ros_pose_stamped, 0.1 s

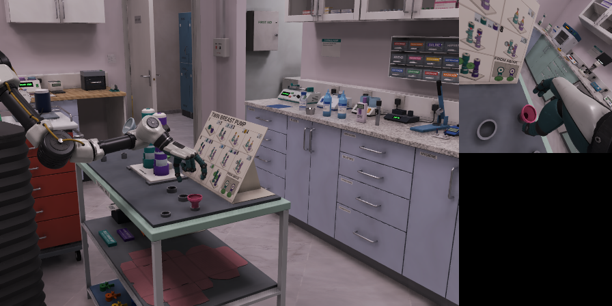R 452 -620 121, 10 -18 -98, 44 -87 20, 71, tips 15 4 124, 24 90 125, 7 90 125, -10 40 66, -21 39 60. Base. Camera -643 -1686 613, 75 61 -26, 63 -77 0
pose: {position: {x: 0.4523, y: -0.6204, z: 0.1215}, orientation: {x: 0.968, y: 0.230, z: 0.026, w: 0.099}}
gripper: {position: 0.0711}
thumb: {thumb_x: 0.0150, thumb_y: 0.0036, thumb_z: 0.1243}
index: {index_x: 0.0237, index_y: 0.0897, index_z: 0.1254}
middle: {middle_x: 0.0066, middle_y: 0.0897, middle_z: 0.1250}
ring: {ring_x: -0.0096, ring_y: 0.0402, ring_z: 0.0664}
little: {little_x: -0.0208, little_y: 0.0393, little_z: 0.0597}
base: {forward: 0.0000, left: 0.0000, turn_left: 0.000}

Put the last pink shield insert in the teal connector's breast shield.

pose: {position: {x: 0.4456, y: -0.6361, z: 0.1068}, orientation: {x: 0.974, y: 0.220, z: 0.007, w: 0.048}}
gripper: {position: 0.0710}
thumb: {thumb_x: 0.0151, thumb_y: 0.0037, thumb_z: 0.1243}
index: {index_x: 0.0235, index_y: 0.0899, index_z: 0.1251}
middle: {middle_x: 0.0065, middle_y: 0.0899, middle_z: 0.1250}
ring: {ring_x: -0.0097, ring_y: 0.0403, ring_z: 0.0667}
little: {little_x: -0.0206, little_y: 0.0393, little_z: 0.0598}
base: {forward: -0.0001, left: 0.0001, turn_left: 0.000}
